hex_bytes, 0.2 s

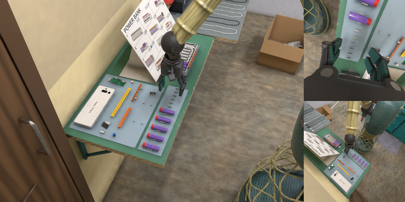R 57 857 851, 1 100 1, -93 0 36, 76. Camera 926, -2 74 67, 100 3 0

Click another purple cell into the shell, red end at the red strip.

9D37C08248008087E652A
